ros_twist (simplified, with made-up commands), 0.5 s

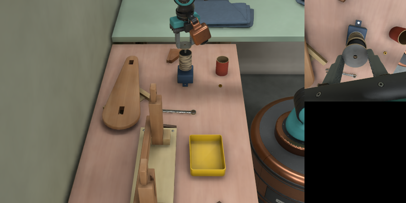R 602 -142 185, 0 0 -100, -98 -22 0, 49. Camera 834 1129 1050, -5 -74 -67, -99 12 -6

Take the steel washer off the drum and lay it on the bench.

twist: {linear: {x: 0.147, y: 0.121, z: -0.038}, angular: {x: 0.00, y: 0.00, z: 0.00}}
gripper: {position: 0.039}
